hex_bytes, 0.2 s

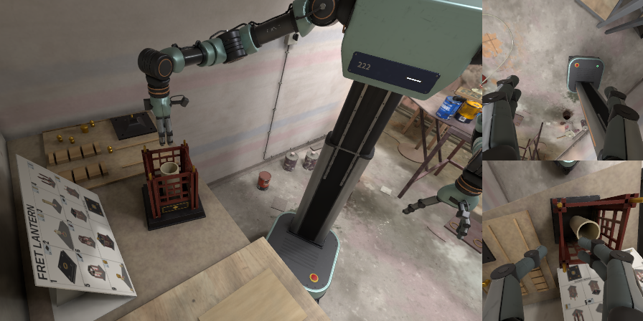R -190 555 706, 2 100 -4, 35 -4 -94, 47, tips 0 -33 145, 12 32 147, -12 32 146. L 647 614 480, 0 100 0, -89 0 46, 126, tips 0 75 145, 12 -74 147, -12 -74 147. Base. Camera 1669, 7 67 74, 99 -11 0

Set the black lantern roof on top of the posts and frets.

80C8037E780080080098E800800800800800800800800800800800800800800800000800800800800800800800800800800800800
